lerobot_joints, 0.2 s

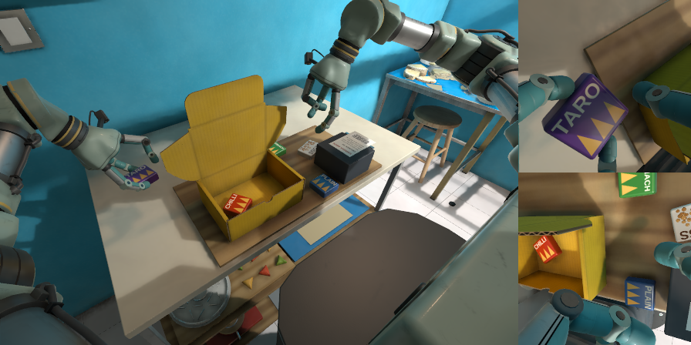R joints 94 52 -75 103 -104 98 -33, 510 -195 186, 14 43 -89, -52 -73 -43, 75, tips 0 28 102, 47 27 146, -47 27 147. L joints 85 36 -68 60 -110 109 -93, 623 206 125, 1 -52 -85, 10 -85 52, 58, tips 0 35 145, 35 -17 146, -35 -17 146. Torso joints 285. Base. Camera 110 212 503, 62 -40 -67, -56 -83 -3
{"right_j1.pos": 94.0, "right_j2.pos": 52.1, "right_j3.pos": -75.0, "right_j4.pos": 103.2, "right_j5.pos": -104.4, "right_j6.pos": 97.9, "right_j7.pos": -33.2, "right_grip.pos": 53, "right_thumb_x.pos": 0.0, "right_thumb_y.pos": 28.2, "right_thumb_z.pos": 102.0, "right_index_x.pos": 46.9, "right_index_y.pos": 27.0, "right_index_z.pos": 146.5, "right_middle_x.pos": -46.9, "right_middle_y.pos": 27.2, "right_middle_z.pos": 146.5, "left_j1.pos": 84.5, "left_j2.pos": 35.6, "left_j3.pos": -68.4, "left_j4.pos": 60.4, "left_j5.pos": -109.7, "left_j6.pos": 109.0, "left_j7.pos": -93.3, "left_grip.pos": 41, "left_thumb_x.pos": 0.0, "left_thumb_y.pos": 34.9, "left_thumb_z.pos": 144.9, "left_index_x.pos": 34.7, "left_index_y.pos": -16.5, "left_index_z.pos": 145.7, "left_middle_x.pos": -34.5, "left_middle_y.pos": -16.5, "left_middle_z.pos": 146.1, "t1.pos": 285.1, "forward.pos": 0.0, "left.pos": 0.0, "turn_left.pos": 0.0}

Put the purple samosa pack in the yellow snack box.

{"right_j1.pos": 91.9, "right_j2.pos": 48.5, "right_j3.pos": -76.7, "right_j4.pos": 89.2, "right_j5.pos": -101.1, "right_j6.pos": 97.0, "right_j7.pos": -52.9, "right_grip.pos": 53, "right_thumb_x.pos": 0.0, "right_thumb_y.pos": 28.2, "right_thumb_z.pos": 102.7, "right_index_x.pos": 47.0, "right_index_y.pos": 27.1, "right_index_z.pos": 146.4, "right_middle_x.pos": -46.9, "right_middle_y.pos": 27.3, "right_middle_z.pos": 146.4, "left_j1.pos": 77.9, "left_j2.pos": 46.3, "left_j3.pos": -60.7, "left_j4.pos": 83.8, "left_j5.pos": -112.9, "left_j6.pos": 105.2, "left_j7.pos": -72.4, "left_grip.pos": 31, "left_thumb_x.pos": 0.0, "left_thumb_y.pos": 34.7, "left_thumb_z.pos": 144.9, "left_index_x.pos": 26.7, "left_index_y.pos": -15.5, "left_index_z.pos": 143.9, "left_middle_x.pos": -26.5, "left_middle_y.pos": -14.7, "left_middle_z.pos": 144.8, "t1.pos": 287.8, "forward.pos": 0.0, "left.pos": 0.0, "turn_left.pos": 0.0}
